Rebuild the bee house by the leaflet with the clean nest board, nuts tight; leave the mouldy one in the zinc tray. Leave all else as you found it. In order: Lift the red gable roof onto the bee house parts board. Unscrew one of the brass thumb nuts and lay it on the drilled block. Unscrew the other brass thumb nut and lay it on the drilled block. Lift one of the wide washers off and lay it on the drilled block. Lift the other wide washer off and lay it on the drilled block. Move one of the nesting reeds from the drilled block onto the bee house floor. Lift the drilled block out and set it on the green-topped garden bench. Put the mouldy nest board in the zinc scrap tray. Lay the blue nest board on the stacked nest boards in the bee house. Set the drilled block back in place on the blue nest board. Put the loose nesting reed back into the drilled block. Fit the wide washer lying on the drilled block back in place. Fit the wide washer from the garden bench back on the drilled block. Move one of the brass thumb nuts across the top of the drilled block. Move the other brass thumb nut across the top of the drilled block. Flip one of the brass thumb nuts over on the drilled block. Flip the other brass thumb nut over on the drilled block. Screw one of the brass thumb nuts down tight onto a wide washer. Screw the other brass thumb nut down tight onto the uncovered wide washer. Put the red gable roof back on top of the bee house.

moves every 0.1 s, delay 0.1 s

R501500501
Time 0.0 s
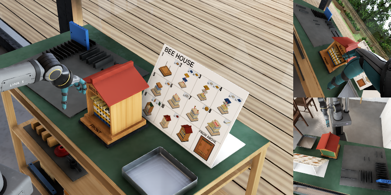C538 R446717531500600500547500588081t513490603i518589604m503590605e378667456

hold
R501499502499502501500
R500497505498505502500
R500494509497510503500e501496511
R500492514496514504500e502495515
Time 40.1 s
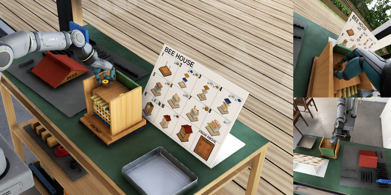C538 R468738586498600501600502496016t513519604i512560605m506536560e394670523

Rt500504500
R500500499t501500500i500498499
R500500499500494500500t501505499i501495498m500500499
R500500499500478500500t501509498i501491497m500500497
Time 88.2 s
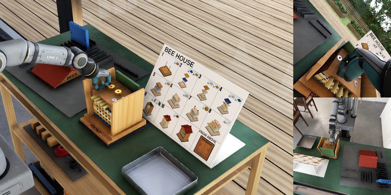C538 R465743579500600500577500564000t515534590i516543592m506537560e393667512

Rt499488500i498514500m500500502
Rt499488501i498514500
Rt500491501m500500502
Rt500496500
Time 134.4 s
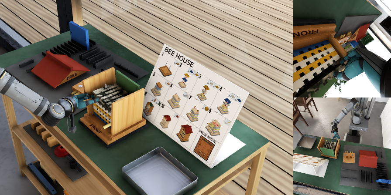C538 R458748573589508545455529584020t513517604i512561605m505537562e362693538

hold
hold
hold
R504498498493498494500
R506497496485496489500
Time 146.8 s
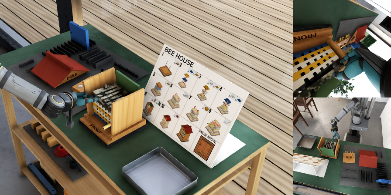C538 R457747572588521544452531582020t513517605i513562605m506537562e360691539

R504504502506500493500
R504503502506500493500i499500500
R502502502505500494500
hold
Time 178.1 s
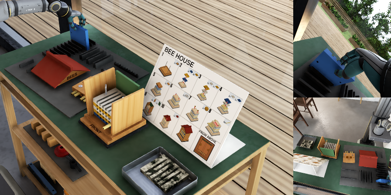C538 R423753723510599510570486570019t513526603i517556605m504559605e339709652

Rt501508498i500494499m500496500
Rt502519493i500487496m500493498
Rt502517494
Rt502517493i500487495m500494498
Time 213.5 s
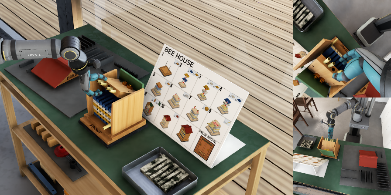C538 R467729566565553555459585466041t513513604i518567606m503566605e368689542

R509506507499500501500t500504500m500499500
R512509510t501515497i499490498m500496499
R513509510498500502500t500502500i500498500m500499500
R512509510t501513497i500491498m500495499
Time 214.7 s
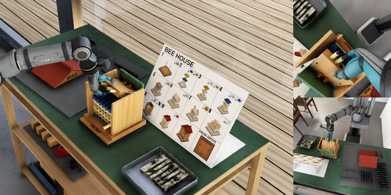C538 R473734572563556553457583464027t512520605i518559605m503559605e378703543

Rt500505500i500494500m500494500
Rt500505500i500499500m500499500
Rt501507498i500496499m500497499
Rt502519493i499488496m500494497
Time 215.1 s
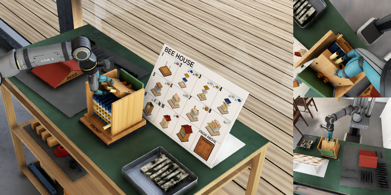C538 R473734571563556553457583464021t512523605i518557606m503557606e378703543

Rt503529487i499479492m501488495
R500500500t504530486i499478491m501487495
Rt504531486i499477491m501487495
hold
hold
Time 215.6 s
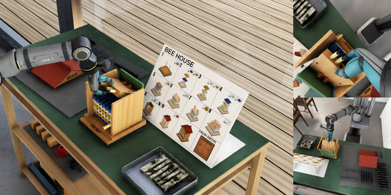C538 R473734572564556553457583464018t512525604i515555605m504556605e378703543

Rt504531485
hold
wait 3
R500500500502500499500
R499501499503499497500
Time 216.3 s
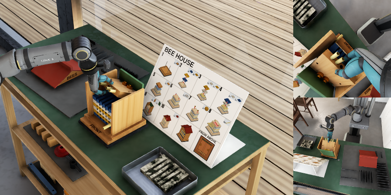C538 R473734571564556553457583464018t512525604i514555605m504556605e378703543

R498501499505499495500
R497502498506500493500
R496503497507500491500
R495503496508500490500
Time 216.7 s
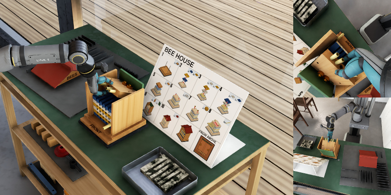C538 R473734571566548557463588469018t512524604i514554605m504555605e373696544

R495503496509500489500
R496504496510501489500
R496504496510501488500
R496504496511500488500
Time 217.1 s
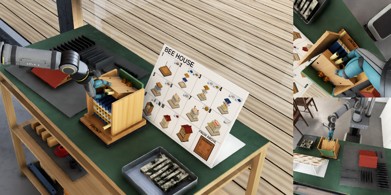C538 R471735570572533561475595479018t511524604i514554605m504555605e366687541

R495504496511500488500
R495505496511500487500
R495506496511500487500
R495506496511500487500
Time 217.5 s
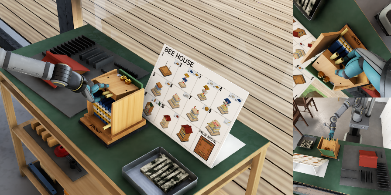C538 R470737569575513565490599492018t512524604i514554605m504555605e361682536

R496505496510500489500
R497504497508500491500
R498503498506500493500
R499502499504500495500
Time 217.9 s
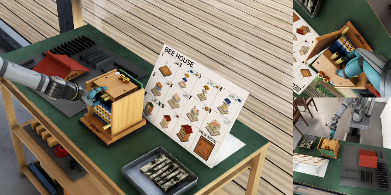C538 R469738568576496565503600503018t512524604i514554605m504555605e360680530

hold
hold
R500499500t503532485i503478491m500489496
hold
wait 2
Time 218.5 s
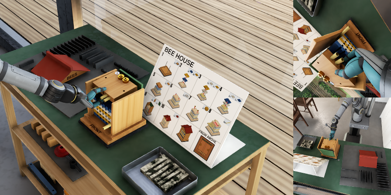C538 R468738568576492565506600505018t511524604i513554605m503555605e361680528

hold
R500498501
hold
Rt503532485i503477490m500490496
R500498500
Ri502478491
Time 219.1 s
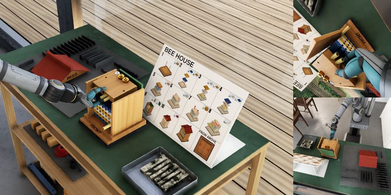C538 R468738568576493565506600505018t511524604i515554605m503555605e360680528

Ri497484494
Ri494488496
Rt506533485i491491497
Ri494485494
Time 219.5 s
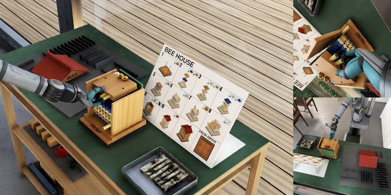C538 R468738568576492565506600506018t509524604i523553605m502555605e360680528

Rt507531486i496481493
Rt507530486i497479491m502487495
hold
hold
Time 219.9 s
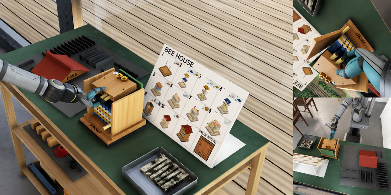C538 R468738568576492565505600505018t510526604i521555606m502557605e360680528

hold
R500499499500501500500
R499499498500502501500t508530485i496480492
R499499498500503502500
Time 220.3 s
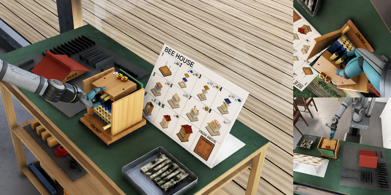C538 R468738568576493564505600505018t510525604i521555605m502556605e360680528

R499498498501503503500
R499498498501503503500i498478492m501488496
R498499498501503502500
R498499498500503502500
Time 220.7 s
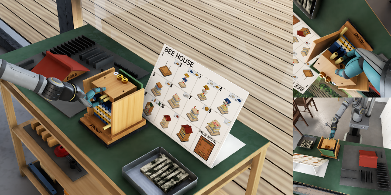C538 R468738567579495562502600505018t512525604i520555605m502556605e359679529

R498499498500503502500
hold
hold
hold
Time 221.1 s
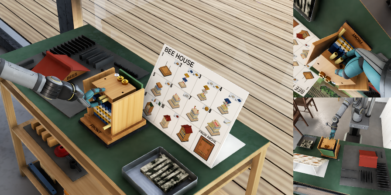C538 R467738567581497559500600505018t512525604i521555606m502556605e358678530

hold
R500499501500500499500
R500499502499499498500t507531485i495479491
R500500502
R500501501
R500502500i501477490
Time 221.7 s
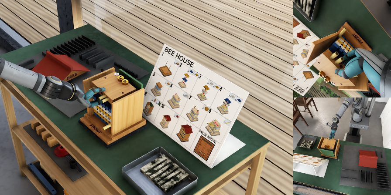C538 R467738567580497560501600504018t514525604i516555605m502555605e358678530

R499502500500500500500
R499502500
R500502500t502531485m501491496
R500502500
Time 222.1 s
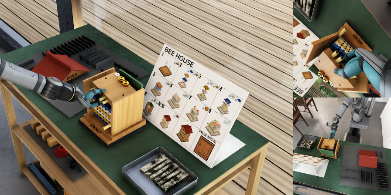C538 R467739567580497560501600503017t516525604i516555605m502554605e359679530

R500502500
hold
Rt501531486i500478491
hold
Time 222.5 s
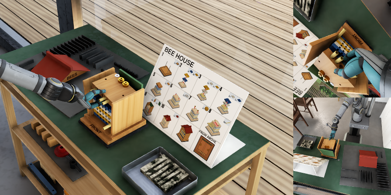C538 R467740567580497560501600503018t515525604i516555605m503554605e359679529

hold
Ri503477490
hold
R500499499500500498500
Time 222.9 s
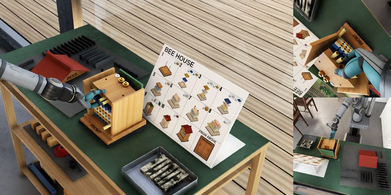C538 R467740567580497560501600503018t514524604i516555605m502554605e359679529

R501498498498500497500t502533485i493483493
R501498497497499496500t505533485i491487495
R500498497496499496500t507534484i492485494m501489496
R500498498497498496500i495482493
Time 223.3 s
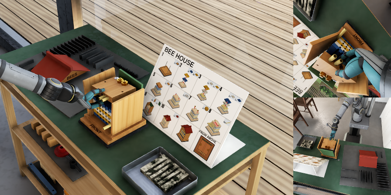C538 R467740567580496560504600502018t509524604i522553605m502556605e359679529

hold
R500499498499499498500t509532485i496480491m501487495
R499499499499499498500
R499500499
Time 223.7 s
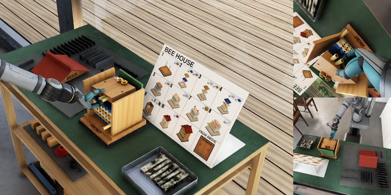C538 R467740567578495562507600499018t509525604i517555605m503556605e359679529

R499500499499500499500
R499501499
hold
hold
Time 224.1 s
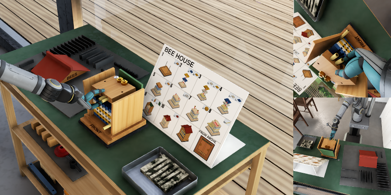C538 R467740567578495562509600497018t511524604i514554605m503555605e359679529

R500501499
R500501499502500501500
R500502500503500502500
Ri503478491m500490496
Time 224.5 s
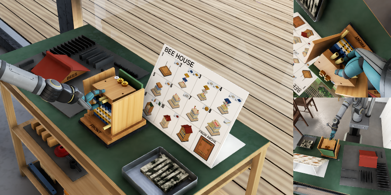C538 R467740567578495562508600498018t513524604i513554605m503554605e359679529

R499502499502500502500
R499502499
R499503500502500501500
R499504500t503533484m501492497
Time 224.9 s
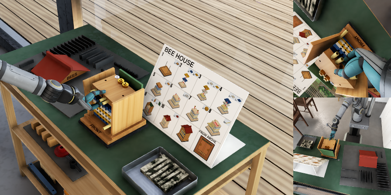C538 R467741567578495562506600500017t514524605i513554604m502553605e359679528

hold
hold
Rt502533485m501493497
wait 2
R500501500500500500500t500528488i504482493m501495497
R500499501498500499500t498524491i504484495m501497499
R500499501497500498500t497521493i503487496m500498499
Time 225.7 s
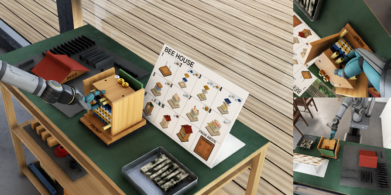C538 R467741567578495562506600501017t514523605i514554605m503553605e360679528

R500499500497500498500t497519494i501490497
R501500500497500498500t499518494i500492497
R501500500497500498500t500517495i500493498m500498499
R500500500497500499500t500516495
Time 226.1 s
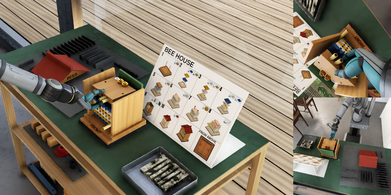C538 R467741567578496562508600497019t511522605i519554605m503554605e359679529

R500501499498500500500
R501502499498500501500t500515495i499493498
R501502499499500501500
R501502500499500501500t500514496
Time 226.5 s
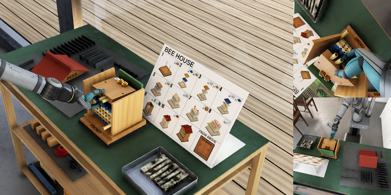C538 R467741567578498562508600494019t511522605i518554605m503554605e359679530

Rm500499499
hold
Ri500494499
hold
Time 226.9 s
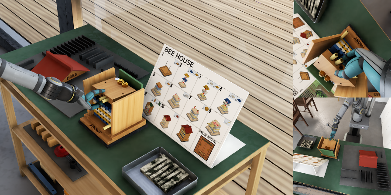C538 R467741567578499562507600493019t511522605i518554605m502553605e359679530

R500501500501500501500t500511497i500495499
R501497501502498506500t500504499i500498499
R501494501503496512500t500499500i500500499m500501500
R500493502499497515500i500501500m500501500
R500494502495499514500
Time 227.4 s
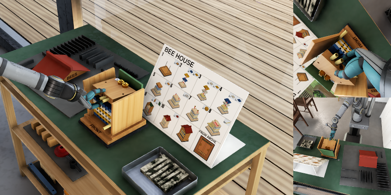C538 R467740567576505564498600495022t511521605i518556605m502556605e359679531

R500496502491500513500t500499500i500501500m500499499
R501497502490500512500t500497500i500502500m500500499
R502498502489500512500t501493500i499508500m500507499
R502499502490500512500i499508500m501507499
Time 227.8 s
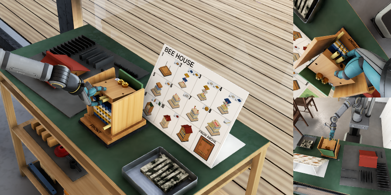C538 R467740568574523563482597485026t511520605i518558605m502559605e360681537

R502501501491500511500t501496500i499508499m501507499
R502502501492500509500i500502500m501503500
R501503500494500506500i500499500m500500501
R500503500496500504500m500498501
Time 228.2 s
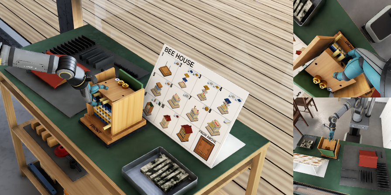C538 R468740568570539560470592474039t512515605i517566605m503566605e364685541

R498503499
R498502498
R497502498
R497501498
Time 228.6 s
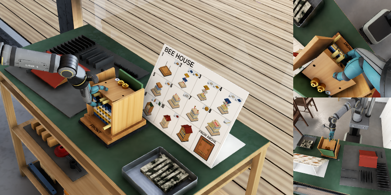C538 R467741568569542559468591472037t512515605i517564605m503564606e365686542

R497502498
R498503498
R498503497
R497502497
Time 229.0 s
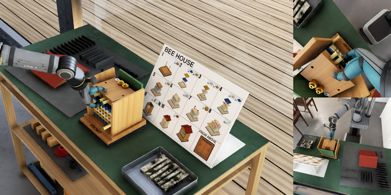C538 R466742567569542559468591472037t512515605i517564605m503564606e364685541

R495501495
R492500494t501500500m500501500
R488499489
R484497486i500501500
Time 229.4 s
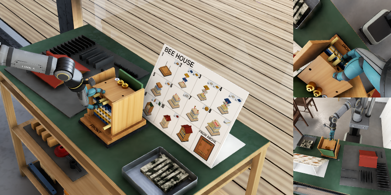C538 R464743565569542559468591473037t512514605i517564605m503564606e363684541

R487498489
R493498494
hold
hold
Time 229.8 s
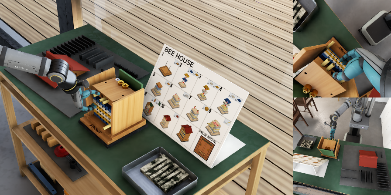C538 R460742562569542559468591473038t513514605i517565605m503565606e359680539

hold
hold
hold
R501501500
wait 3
R492488495
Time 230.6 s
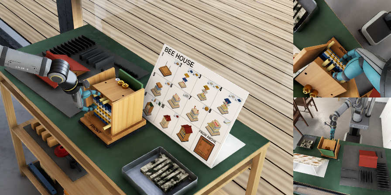C538 R461742562569542559468591472038t513514605i517565605m503565606e359680539

R484476490
R478466486
R478467486
R485478491
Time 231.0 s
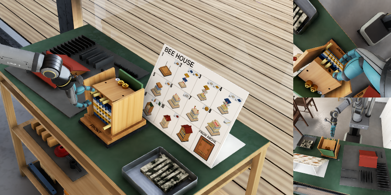C538 R455734558569542559468591473038t513514605i517565605m503565606e354677537

hold
hold
hold
hold
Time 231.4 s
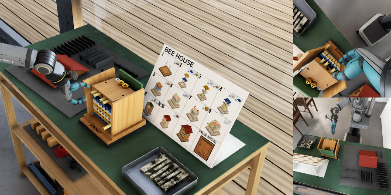C538 R452730557569542559468591473038t513514605i517565605m503565606e350674535

R500499500t513505500i501509500m500504501
Rt535523494i502528496m500514502
Rt544542481i504546484m500543496
Rt532555467i504542480m500556483
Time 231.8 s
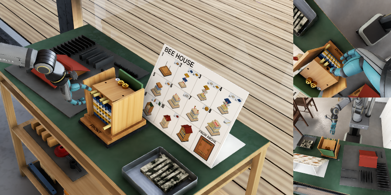C538 R452730557569542559468591472041t535524604i519582604m503573607e350674535

Rt505555462
Rt490538472
Rt491517487i501506494m501508492
Rt493504499i501501500m501498502
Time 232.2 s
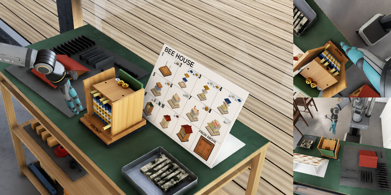C538 R452730557569542559468591472025t554583564i522616586m503624591e350674535

Rt495494508i502493507m500459517
Rt489488514i502480515m500418501
Rt482484514i502479515m501416467
Rt482486510i501483510m502447451
